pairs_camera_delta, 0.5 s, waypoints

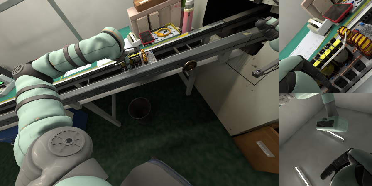R 260 -142 190, -76 -64 11, -46 41 -79, 9, tips 13 24 104, 13 55 105, 6 36 62. L -56 -141 491, 27 53 81, 22 78 -59, 6, tips 13 -25 105, 13 -50 105, 6 -36 58. Camera 1101, -27 -55 -79

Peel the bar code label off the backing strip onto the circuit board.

R: position x=+0 y=+0 z=+1 rotation rx=-0.1 ry=+0.0 rz=+0.0 grip=+1 thumb thumb_x=+0 thumb_y=+1 thumb_z=+0 index index_x=+0 index_y=+1 index_z=-1 middle middle_x=+0 middle_y=+0 middle_z=+0 | L: position x=-20 y=-37 z=-59 rotation rx=-0.1 ry=+0.2 rz=-0.2 grip=-1 thumb thumb_x=-1 thumb_y=-2 thumb_z=+0 index index_x=-1 index_y=-2 index_z=+1 middle middle_x=-1 middle_y=-1 middle_z=+5
